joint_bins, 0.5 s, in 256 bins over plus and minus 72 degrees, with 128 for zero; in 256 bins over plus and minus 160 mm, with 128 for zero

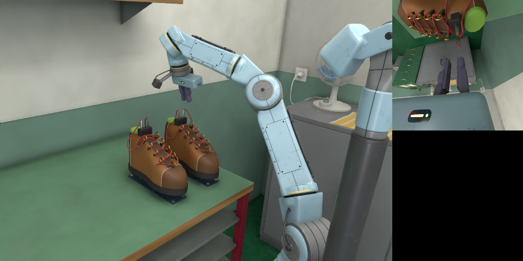R joints -154 -34 -124 52 -98 139 48, 594 -59 265, 0 -27 -96, 100 1 0, 13. Torso joints 341. Base. Camera -193 708 563, 64 -68 -36, -71 -70 5

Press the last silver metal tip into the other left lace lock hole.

137 142 129 135 132 136 119 159 128 128 128 128
